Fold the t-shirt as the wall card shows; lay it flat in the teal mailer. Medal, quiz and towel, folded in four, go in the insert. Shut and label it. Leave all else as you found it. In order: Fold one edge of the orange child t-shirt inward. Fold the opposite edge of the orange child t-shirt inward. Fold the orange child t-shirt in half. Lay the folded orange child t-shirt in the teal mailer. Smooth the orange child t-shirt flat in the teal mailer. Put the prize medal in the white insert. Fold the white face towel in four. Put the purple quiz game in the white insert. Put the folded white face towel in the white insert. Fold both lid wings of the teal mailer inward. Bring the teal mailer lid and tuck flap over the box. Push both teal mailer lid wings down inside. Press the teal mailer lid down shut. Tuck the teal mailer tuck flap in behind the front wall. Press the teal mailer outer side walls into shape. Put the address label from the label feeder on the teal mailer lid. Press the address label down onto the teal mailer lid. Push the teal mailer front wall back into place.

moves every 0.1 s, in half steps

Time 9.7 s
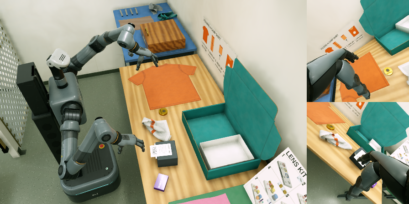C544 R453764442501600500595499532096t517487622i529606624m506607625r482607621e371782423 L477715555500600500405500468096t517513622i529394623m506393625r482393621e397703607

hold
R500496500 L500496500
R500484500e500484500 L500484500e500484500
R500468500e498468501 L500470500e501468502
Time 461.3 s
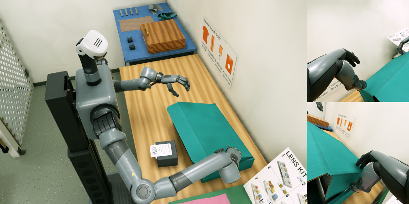C544 R572761420495592539560471575058t516510624i527584625m506585625r484584621e476721359 L526733513561574472424565505059t517491624i527415625m506415624r484415621e404753557

L492482444509488496500
L495482435509488496500
L500484427509488496500
L502486423509488496500
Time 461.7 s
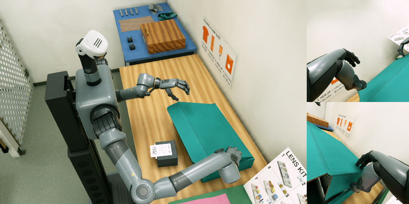C544 R572761420496592539560471575058t516510624i527584625m506584625r484584621e476721359 L525729499566574483426567502059t517491624i527415625m506415624r484415621e409760541

L505490421509488496500
L507490419507490495500e547506459
L507492419505492497500e565498491
L507496427506494498500e574492504
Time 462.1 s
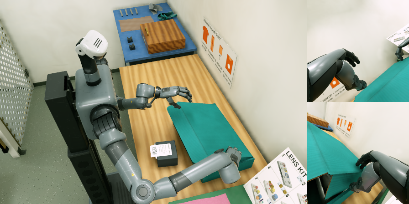C544 R572761420496592539560471575058t516510624i527584625m506584625r484584621e476721359 L526726482569572493428569500059t517491624i527415625m506415624r484415621e420762532

L509500430504496499500e577488504
L510502431502496499500e577484502
L509504433502496499500e578482499
Rm500499499 L509508433502498499500e575476496
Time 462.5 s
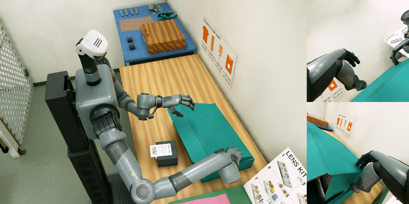C544 R572761420496592539560471575058t516510624i527584625m506584625r484584621e476721359 L528727466570571497429570499059t517491624i527415625m506415624r484415621e437759532

L511512433502498499500e571474489
L511514433502498499500e552480473
L510516434e532488455
Rm500501501 L510518434503500500500e520492452
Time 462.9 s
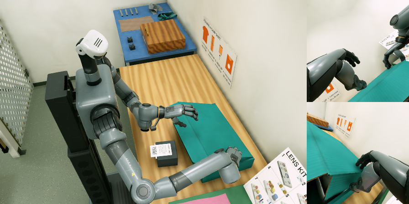C544 R572761420496592539560471575058t516510624i527584625m506584624r484584621e476721359 L531729452571571500429571498059t517491624i527415625m506415624r484415621e449754526

L510522434e520490452
L512520440500500500500e526484464
L510520451e534478479
L508514467e531480488
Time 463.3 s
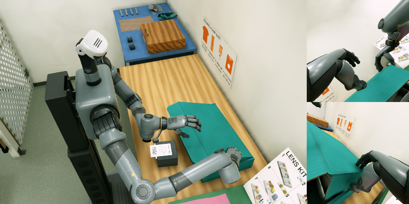C544 R572761420496592539560471575058t516510624i527584625m506585625r484584621e476721359 L533734439571571501429571499059t517491624i527415625m506415624r484415621e455751518

L505510479500500500500e521486492
Rm500499500 Le512492496
L500500497
L500500500
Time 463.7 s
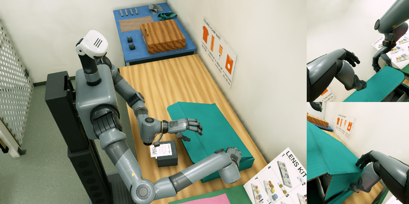C544 R572761420496592539560471575058t516510624i527584625m506585625r484584621e476721359 L534735436571571501429571499059t517491624i527415625m506415624r484415621e458749517

hold
hold
L498504501e503498505
L498510501e509494509
L500518500e511492512
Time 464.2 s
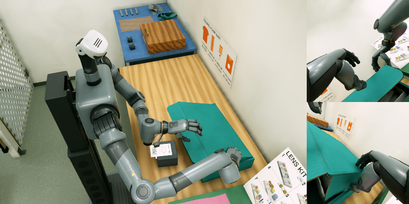C544 R572761420496592539560471575058t516510624i527584625m506584625r484584621e476721359 L534737436571571501429571499059t517491624i527415625m506415624r484415621e459749518

L501526502e509494513
Rm500499499 L498530501e504500512
L498532501
L503534500
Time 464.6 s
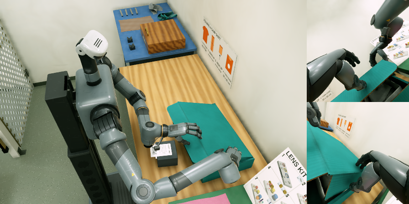C544 R572761420496592539560471575058t516510624i527584625m506584624r484584621e476721359 L534744436571570501430571499059t517491624i527415625m506415624r484415621e459748520

Rm500499500 L504536502
L507534503t500501500
Rm500500501 L513534505
L519532506t500502500
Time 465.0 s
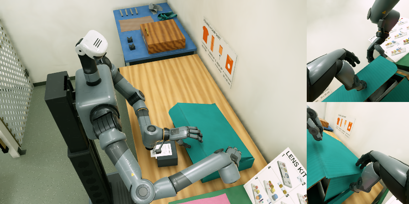C544 R572761420496592539560471575058t516510624i527584625m506584625r484584621e476721359 L536751437571571501429571499060t517492624i527415625m506415624r484415621e458749522

L522530507
L526526509
L529522509
L527518510t499499500
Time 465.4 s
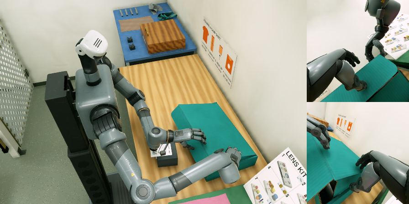C544 R572761420496592539560471575058t516510624i527584625m506584625r484584621e476721359 L541756438571571501429571499061t518493624i527415625m506415624r484415621e459749522

L523512508
L519508506
L512506504e509492506
L507504503t498499499
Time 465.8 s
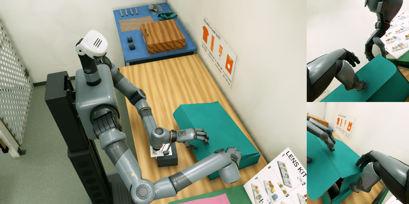C544 R572761420496592539560471575058t516510624i527584625m506584625r484584621e476721359 L544757439571571501429571499061t517492624i527415625m506415624r484415621e460748523

Lt498499499
hold
Lt499498500
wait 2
R503498490498502501500
R505498479497506502500 Lt499498501
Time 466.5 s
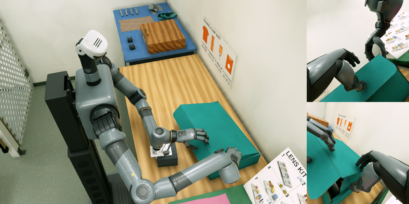C544 R572761420495592539560471575058t516510624i527584625m506584625r484584621e476720359 L544758439571571501429571499061t517492623i527415625m506415624r484415621e460748523

R506496467493510505500
R504496458491514504500
R501496463491516504500
R491500474490518507500 Lt499498500
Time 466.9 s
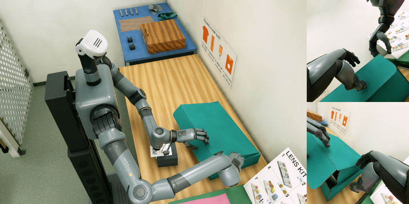C544 R573760411496594534568478570058t516510624i527584625m506584625r484584621e474717356 L544757439571571501429571499060t517492624i527415625m506415624r484415621e460748523

R476506480489522508500
R459510487487522506500
R446514489487520506500e453452465
R440518488490520507500
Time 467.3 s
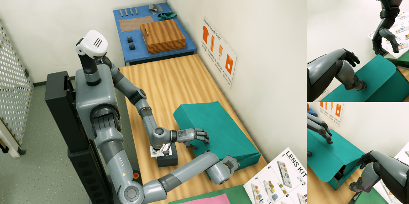C544 R565762407496597526579488559058t516510624i527584625m506584625r484584621e465709349 L544758439571571501429571499060t517491624i527415625m506415624r484415621e460748523

R445522492490518507500
R453526496490516507500
R464528501493514505500 Lt499499499
R470528506495510503500
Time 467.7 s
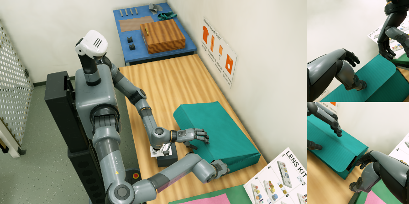C544 R554768406495598520587495549058t516510624i527584625m506584625r484584621e458701345 L544758439571571501429571499060t517491624i527415625m506415624r484415621e460748523

R479522508497506502500
R488514504497504502500
R494508502498502501500
hold
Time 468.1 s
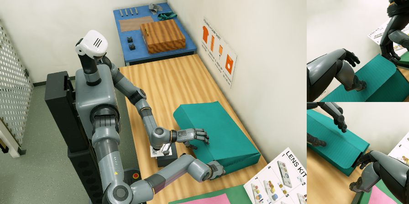C544 R551771407494598518589497546058t516510624i527584625m506584625r484584621e456702345 L544758439571571501429571499060t517491623i527415625m506415624r484415621e460748523

R501500502
Lt499499501
hold
R502506499
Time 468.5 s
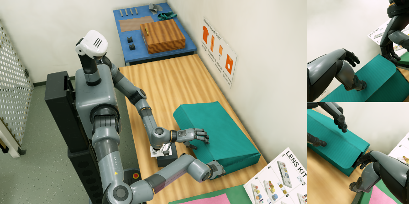C544 R551771407494598518589497546058t516510624i527584625m506584625r484584621e456702345 L544757439571571501429571499060t516491623i527415625m506415624r484415621e460748523

R502512499
R502514499 Lt499500500
R502514499
Lt500500499
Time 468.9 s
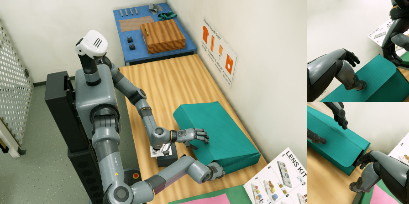C544 R551774407494598518589497546058t516510624i527583625m506584625r484584621e456704345 L544757439571571501429571499060t516491624i527415625m506415624r484415621e460748523

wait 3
R502504499 Lt500500501
R500506500i500501500
R500508500
hold
R500508500
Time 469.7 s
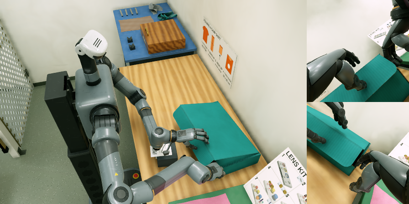C544 R551774407495598519589496546058t516510624i527583625m506584625r484584621e456704345 L544757439571571501429571499060t517491624i527415625m506415624r484415621e460748523

Lt499501500
R500510500
hold
Ri500502501
hold
Lt499501499
Ri500503500
hold
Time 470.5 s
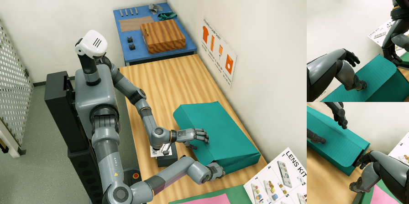C544 R551774407495598519589495546057t516510624i527583625m506584625r484584621e456704345 L544757439571571501429571499060t517491623i527415625m506415624r484415621e460748523

Ri500504500
Lt499501500
hold
L504504499
L508506497
Ri500504500 L512508496
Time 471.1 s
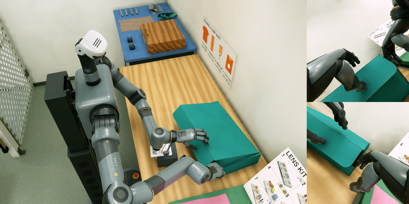C544 R551774407495598519589495546057t516510624i527583625m506584625r484584621e456704345 L544758439571571501429571499062t516493623i527415625m506415624r484415621e460748523

L517508496t500500501
Ri500504500 L520508498500502500500t501498501
R501510502 L522510499
Ri500504500 L524508503t502494500
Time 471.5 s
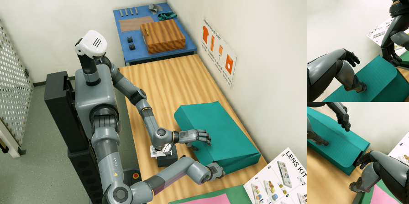C544 R551774407495598519589495546059t516510624i527585625m506584625r484584621e456705345 L547759438570571500429570500064t515496624i527415625m506415624r484415621e461747522

L523506505t502494500
R498508501500500503500 L523506505t502493500
Ri500498500 L523506505t502493500
R499510498i500496500 L521504505t503494500
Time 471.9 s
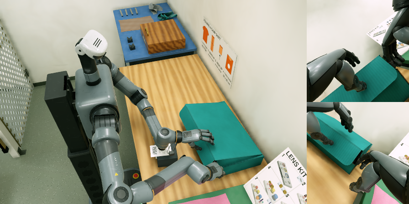C544 R551774407495598519589495546061t516510624i528590624m506584625r484584621e456705345 L551760439570571500429570500062t516493623i527415625m506415624r484415621e462746522

Ri499494500 L518502504t503494500
Ri499493500 L514502502
R499510498i499492501 L510504500t502496501
Ri499492501 L507504500
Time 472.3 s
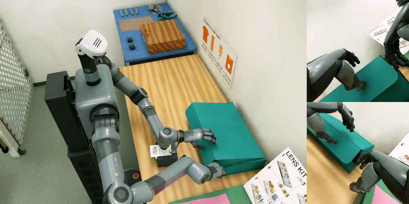C544 R552774407496598519589495546060t516510624i527588624m506584625r484584621e456705345 L553760441570571500429570500059t517490623i527415625m506415624r484415621e463745522

Ri499492501
R498512497i499491500 Lt501498500
hold
Ri499491500
R497510495i499491500
R497508492 Lt500498500
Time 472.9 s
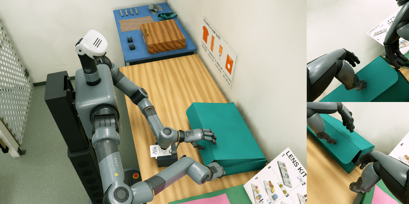C544 R552774407496598519589495546057t516510624i527582625m506584625r484584621e456705345 L554760441570571500429570500059t517490624i527415625m506415624r484415621e463745522

R497502490i499492499 L504502499
R499496488i500496500 Lt500499500
R503488490i500504500 L506500501
R504488492i501506500 L504500502
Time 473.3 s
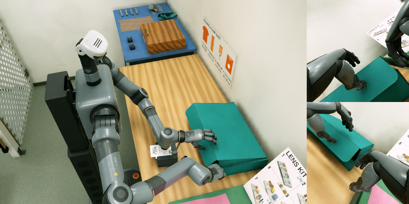C544 R552773405494598519589496546056t516510624i527580625m506584625r484584621e456703345 L554760440570571500429570500059t518490624i527415625m506415624r484415621e463745522

R504490492 L507500503t500500499
R504492495i500503500 L508502501t499500499
R505496497 L511502502
R508496497 L512502504t499501500
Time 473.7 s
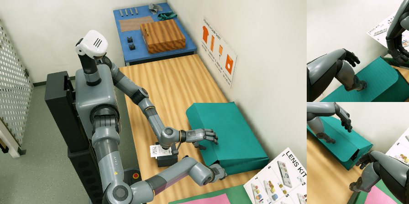C544 R553772403494598519589496546058t516510624i527584625m506584625r484584621e456702345 L556760441570571500429570500060t517491623i527415625m506415624r484415621e464745521

R509496499 L515500504
R512496499 L516500506
R513496498 L518500504
R514498500 L521500505
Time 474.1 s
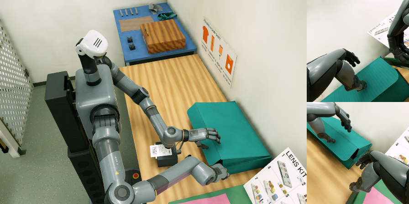C544 R555771403494598519589497546058t516510624i527584625m506584625r484584621e458702345 L559760441570571500429570500060t517491623i527415625m506415624r484415621e465744521

R517498503 L523500505t499500501
R517498503 L523502505
R514498502 L522502507
R514500502 L522500507t499499500
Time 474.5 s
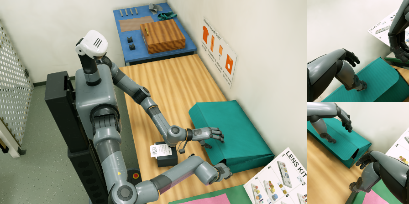C544 R558770404494598519589497546058t516510624i527584625m506584625r484584621e460704346 L564760442570571500429570500062t517494624i527415625m506415624r484415621e466742520

R511500502 L516500506t499498500
R507500503 L512500504t499496500e508492501
R504500502 Lt499495500e508492501
Lt500493500
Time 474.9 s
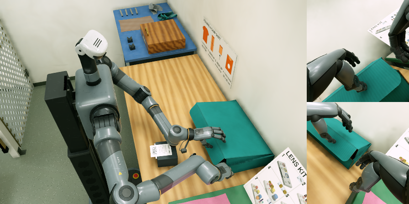C544 R560770404494598519589496546058t516510624i527584625m506584625r484584621e461705347 L566760443570571500429570500064t516495624i527415625m506415624r484415621e468741520

hold
Lt500492500
Lt500493500i500499500m500499500r500499500
L502496503
L501488504t500495500i500497500m500497500r500497500
L497482502t500497500
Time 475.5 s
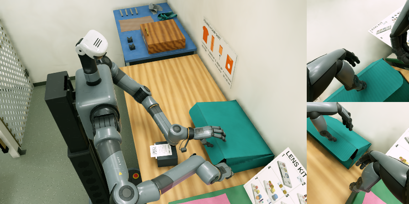C544 R560770404494598519589497546058t516510624i527584625m506584625r484584621e461705347 L565758443570571500429570500062t516492624i527413625m506413624r484413621e468741521

L490478503500498497500t500499500i500498500
R500500500 L478484496t500503500i500496500m500496500r500496500
L467492492i500499500m500499500r500499500
L461496491t500509500i501494500m500494500r499494500
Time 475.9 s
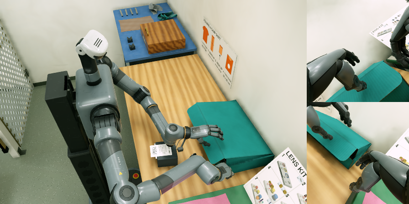C544 R560770404494598519589497546058t516510624i527584625m506584625r484584621e461705347 L561756442571570501430571499067t516493624i527410625m506410624r484410621e467742521

L461500491t500504500i500499500m500499500r500499500
L464512491t500508500i501494500m500494500r499494500
L470522492t500504500i500498500m500498500r500498500
L481526494t501508500i501493500m500492500r499493500
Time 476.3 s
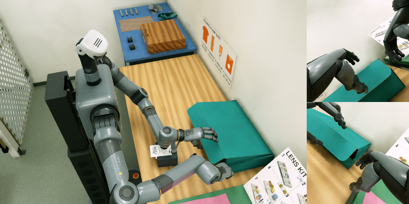C544 R560770404494598519589497546058t516510624i527584625m506584625r484584621e461705347 L553759440571570501430571499081t516502624i528405625m506405625r483405621e463745522

L493526497t501503500i500497500m500497500r500497500
L500520500t500504500i500496500m500495500r500495500
L503514500i500498500
R500500500 Le507496503
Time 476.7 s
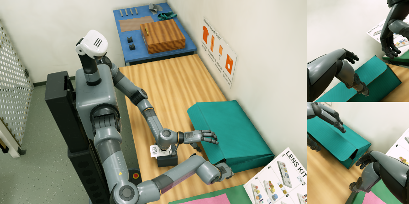C544 R560770404494598519589497546058t516510624i527584625m506584625r484584621e461705347 L553763440571570501430571499091t517507624i529399625m506399625r483399622e462746521

L500502500
hold
hold
L500502500
L504506499
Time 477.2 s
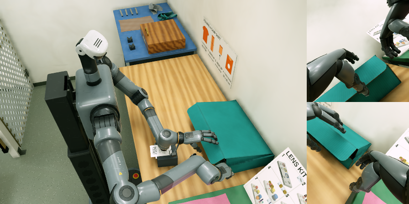C544 R560770404494598519589497546058t516510624i527584625m506584625r484584621e461705347 L553763440571570501430571499092t517507624i529399625m506399625r483399622e463746522

L510510500
L514510502498502501500
L518508504
L520504508
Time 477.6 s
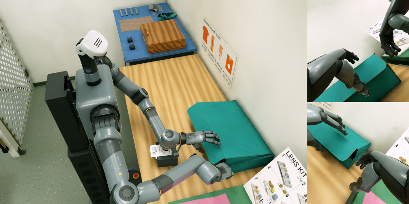C544 R560770404494598519589497546058t516510624i527584625m506584625r484584621e461705347 L556765441571571500429571499092t517507624i529399625m506399625r483399622e464745521

L521500505
L522496504
L522492504
L521490505
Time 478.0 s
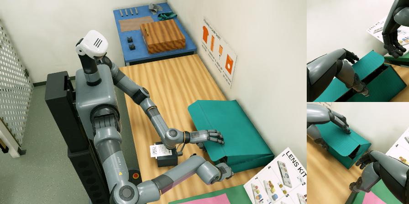C544 R560770404494598519589497546058t516510624i527584625m506584625r484584621e461705347 L561764441571571500429571499092t517507624i529399625m506399625r483399622e465743520

L522492507
L523492505
L522494507
L519500506
